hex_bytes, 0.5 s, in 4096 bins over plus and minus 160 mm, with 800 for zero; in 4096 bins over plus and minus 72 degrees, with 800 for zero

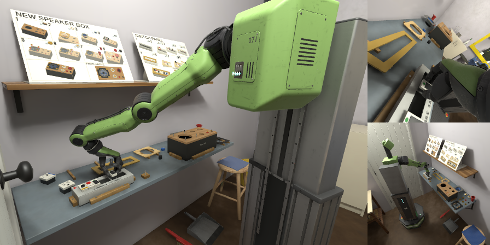R -313 442 769, 11 99 -11, 69 0 72, 18, tips 16 30 124, 24 64 125, 7 64 125, -10 43 55. Base. Camera 1271, 1 25 97, 100 -3 0

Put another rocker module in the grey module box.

8057FE861800800800F7380A80B7F4800800800800800800800800800800800800
